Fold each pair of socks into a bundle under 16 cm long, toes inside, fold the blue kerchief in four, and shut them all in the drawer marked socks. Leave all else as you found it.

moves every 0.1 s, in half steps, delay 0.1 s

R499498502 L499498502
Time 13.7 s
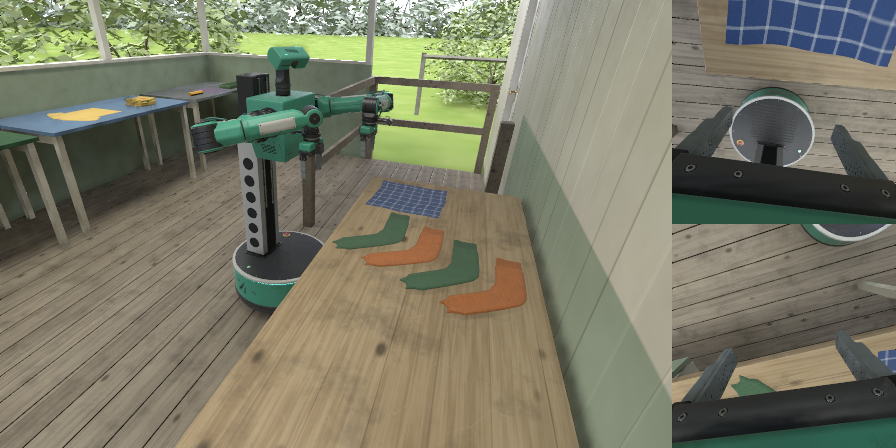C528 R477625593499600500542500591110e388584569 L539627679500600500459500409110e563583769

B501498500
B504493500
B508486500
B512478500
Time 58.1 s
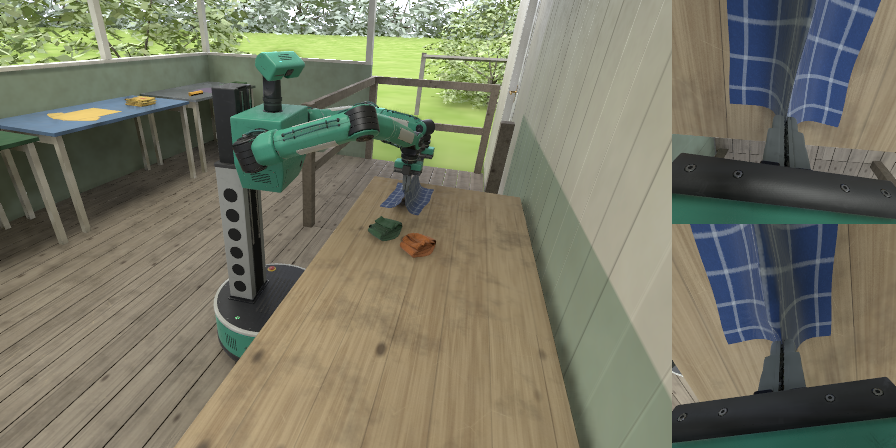C528 R577647616501600500592500461002e518562549 L603647678500600500408500539002e537593745

R531428486 L531428484e521466462
R526442486 L526442486
L512468493501498498500
R492516500497500495500 L493506502499498496500
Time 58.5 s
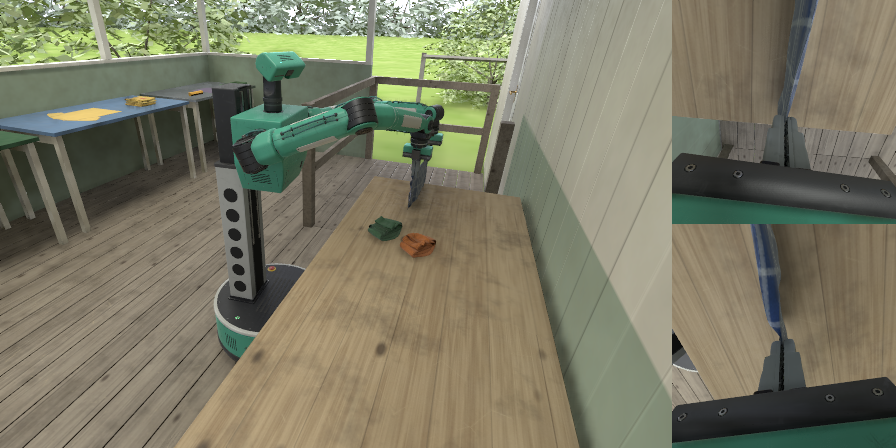C528 R584631613500600500592500461002e516558550 L610631675500600500408500539002e541587738

R472550511494498490500 L472536511496500491500
R454560519493500486500 L452552518493500486500
R440558523493500481500 L440554523491500481500
R435556524492500477500e492470523 L435554524489500478500
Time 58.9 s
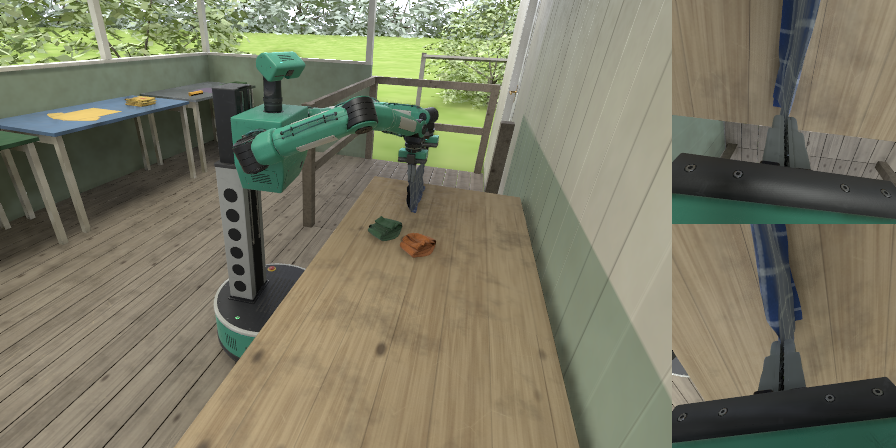C528 R579639616507600497592493461002e515557550 L605638677506600498408507538002e536590746

R436558522492500477500 L435558524489500478500
R438560523491500479500 L435560524491500479500
R440562521491500481500 L440560523491500479500
R443560520491500481500e509512544 L444558522491500481500
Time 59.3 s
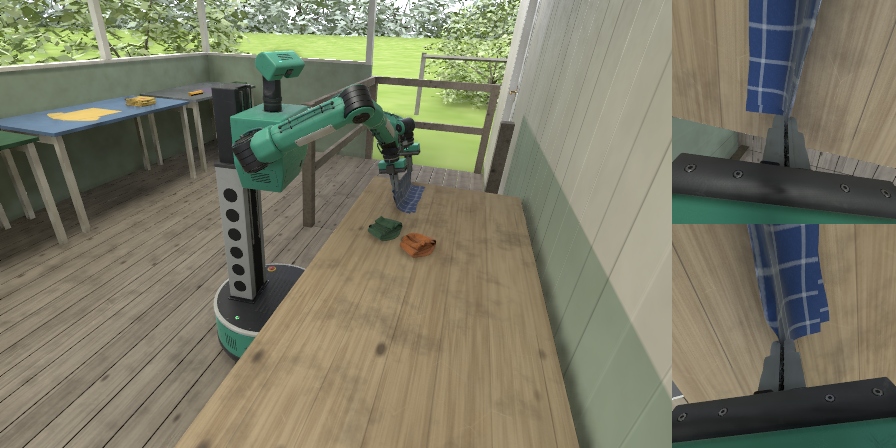C528 R565653621524597490589474463002e513550557 L591651683523597491411525537002e522596762

R450556517492500483500e521542520 L450556517492500485500
R466552511497500489500e528558505 L464550511494500490500
R482538505e521546498 L480534505498500493500
R492516500501500498500e511524499 L491516502
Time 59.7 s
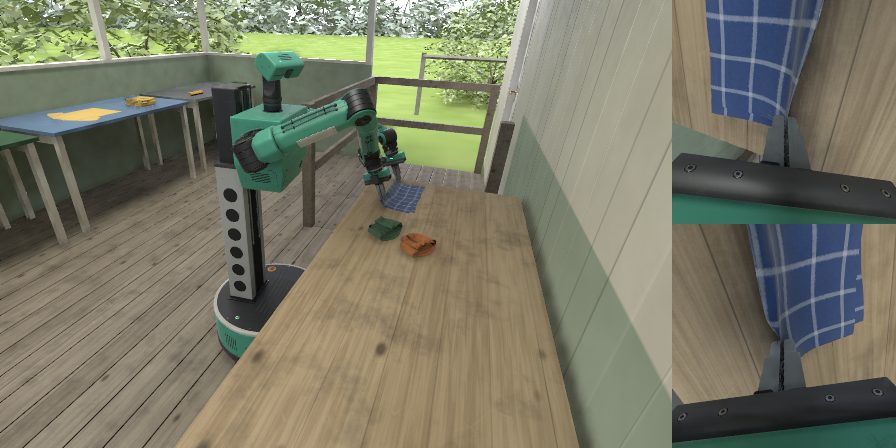C528 R555665625535593485585462465002e517556562 L581663687534593485414538535002e510600771

R496502499e504510501
Re501504502
hold
hold
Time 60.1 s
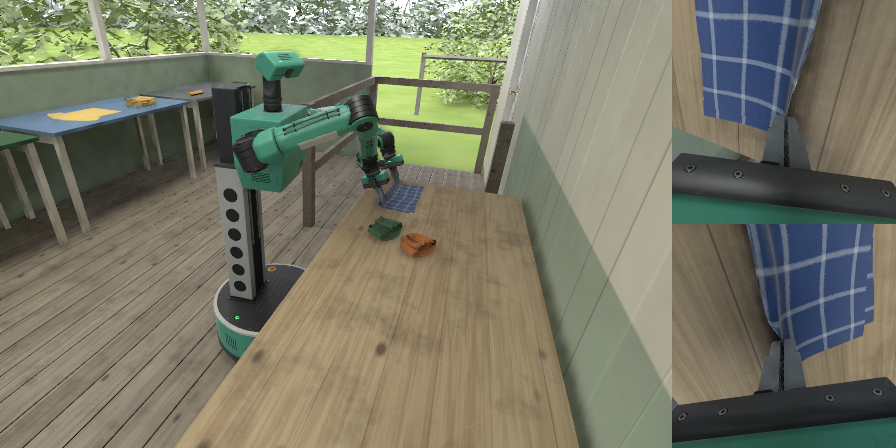C528 R554668626536592485585462465002e518559562 L580666687536592485415539535002e509601772

R498498499500500500528 L499498498500500500528
hold
hold
hold
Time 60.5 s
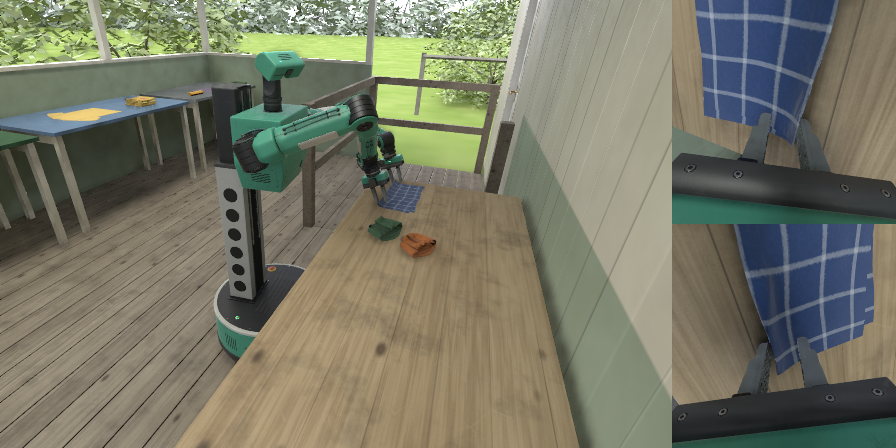C528 R554668626535592485585462465030e518558562 L580666687535592485415539535030e509601772

R497494497 L498494499
R494466498 L496466501
R493432496500502500508 L492432498500498500540
R487428480508512500500 L492430490499490502540
